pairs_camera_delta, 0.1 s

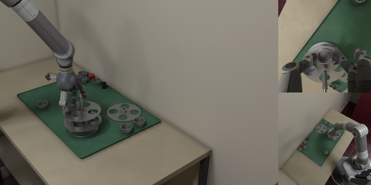R -317 57 1654, 0 86 51, 24 -50 83, 48, tips 0 -37 176, 30 96 176, 0 34 178, -30 99 175. Base. Camera 999, 0 -87 -49

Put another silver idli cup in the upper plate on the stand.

position x=+0 y=-1 z=+0 grip=+3 thumb thumb_x=+0 thumb_y=-2 thumb_z=+0 index index_x=+0 index_y=+0 index_z=+0 middle middle_x=+0 middle_y=+2 middle_z=+0 ring ring_x=+0 ring_y=+0 ring_z=+0
